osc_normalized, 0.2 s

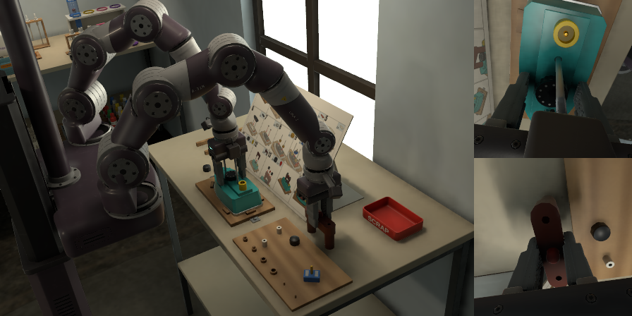R 466 -317 883, 0 0 -100, -100 0 0, 28. L 367 -37 898, 0 0 -100, -100 0 0, 58. Base. Camera -113 -1151 1664, 36 79 -51, 88 -46 -10

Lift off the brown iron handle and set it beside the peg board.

[0.001, -0.002, 0.006, 0.000, 0.000, 0.000, 1.00, 0.000, 0.000, 0.000, 0.000, 0.000, 0.000, -0.23, 0.000, 0.000, 0.000]
